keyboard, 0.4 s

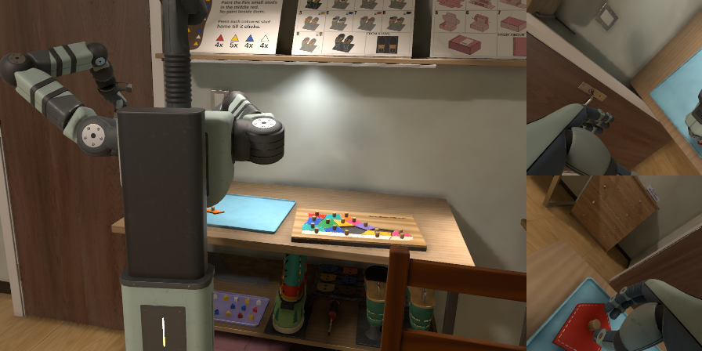R -374 534 1584, 1 100 -1, -93 1 36, 23, tips 13 22 105, 20 57 106, 6 57 106, -9 34 55. L -481 248 1572, 0 100 0, -6 0 -100, 81, tips 13 10 103, 18 -89 104, 3 -89 105, -11 -90 102. Base. Camera 1364, 0 26 96, 100 -2 0

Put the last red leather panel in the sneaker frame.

R> f1 w1
